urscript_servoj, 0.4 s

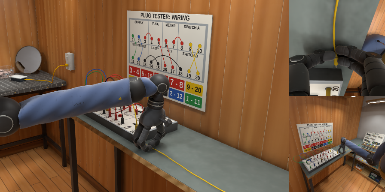R joints 19 -2 5 81 10 -105 154, 781 -238 3, -9 12 -99, -97 -22 6, 1, tips 0 -15 158, 15 5 158, -15 12 160. Torso joints 929. Base. Camera 244 -1148 546, 47 83 -30, 87 -49 1
servoj([0.3294, -0.0420, 0.0847, 1.4210, 0.1761, -1.8408, 2.6878])
rq_move(253)
set_thumb([0.000, -0.015, 0.158])
set_index([0.015, 0.005, 0.158])
set_middle([-0.015, 0.012, 0.160])
set_torso([0.929])
set_base([0.000, 0.000, 0.0000])

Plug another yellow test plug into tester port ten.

servoj([0.3318, -0.0383, 0.0770, 1.4522, 0.1825, -1.8766, 2.6889])
rq_move(255)
set_thumb([0.000, -0.012, 0.157])
set_middle([-0.015, 0.010, 0.159])
set_base([0.000, 0.000, 0.0001])
